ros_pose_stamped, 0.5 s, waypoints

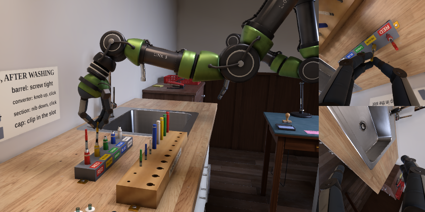R 392 -338 201, 67 -27 -70, 64 -26 72, 126, tips 0 -75 146, 12 74 147, -12 74 147. L 664 311 144, 4 -16 -99, 66 75 -10, 0, tips 0 8 145, 12 -6 147, -12 -3 145. Base. Camera 260 1032 365, 27 -94 -20, -96 -28 2
right_pose: {position: {x: 0.3925, y: -0.3380, z: 0.2012}, orientation: {x: 0.765, y: 0.513, z: 0.219, w: 0.322}}
right_gripper: {position: 0.1261}
right_thumb: {thumb_x: 0.0000, thumb_y: -0.0749, thumb_z: 0.1456}
right_index: {index_x: 0.0115, index_y: 0.0737, index_z: 0.1467}
right_middle: {middle_x: -0.0115, middle_y: 0.0737, middle_z: 0.1467}
left_pose: {position: {x: 0.6639, y: 0.3108, z: 0.1440}, orientation: {x: 0.348, y: 0.933, z: -0.070, w: 0.049}}
left_gripper: {position: 0.0000}
left_thumb: {thumb_x: 0.0000, thumb_y: 0.0075, thumb_z: 0.1446}
left_index: {index_x: 0.0115, index_y: -0.0061, index_z: 0.1466}
left_middle: {middle_x: -0.0115, middle_y: -0.0027, middle_z: 0.1446}
base: {forward: 0.0000, left: 0.0000, turn_left: 0.000}

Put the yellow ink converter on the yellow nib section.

right_pose: {position: {x: 0.3923, y: -0.3385, z: 0.2011}, orientation: {x: 0.761, y: 0.519, z: 0.219, w: 0.321}}
right_index: {index_x: 0.0115, index_y: 0.0736, index_z: 0.1468}
right_middle: {middle_x: -0.0115, middle_y: 0.0736, middle_z: 0.1468}
left_pose: {position: {x: 0.6661, y: 0.3087, z: 0.1387}, orientation: {x: 0.345, y: 0.937, z: -0.056, w: 0.012}}
left_thumb: {thumb_x: 0.0000, thumb_y: 0.0030, thumb_z: 0.1429}
left_index: {index_x: 0.0115, index_y: 0.0024, index_z: 0.1427}
left_middle: {middle_x: -0.0115, middle_y: -0.0011, middle_z: 0.1435}
base: {forward: -0.0004, left: 0.0006, turn_left: 0.000}
